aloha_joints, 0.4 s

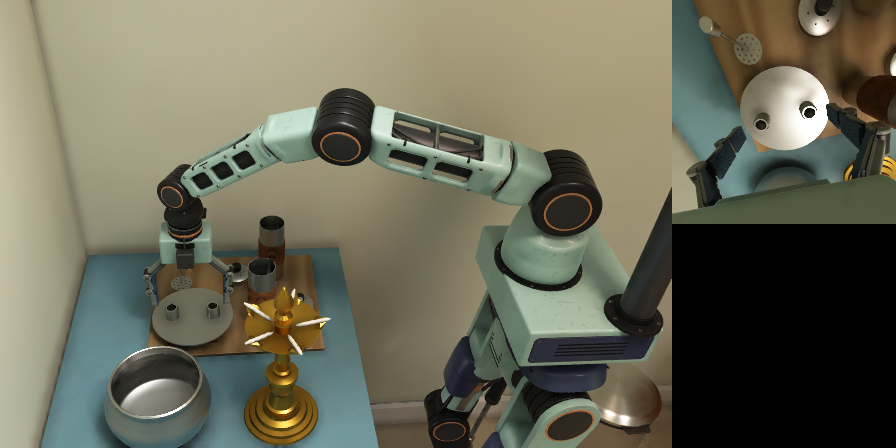R joints 9 72 -15 59 19 51 63, 648 -179 74, 1 0 -100, -100 -2 -1, 131. Torso joints 452. Base. Camera 511 828 1053, -12 -78 -61, -99 10 6
[0.153, 1.256, -0.270, 1.026, 0.338, 0.894, 1.092, 0.95, 0.452, 0.000, 0.000, 0.000]

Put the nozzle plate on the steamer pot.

[0.157, 1.312, -0.263, 0.997, 0.343, 0.865, 1.094, 0.95, 0.452, 0.000, 0.000, 0.000]
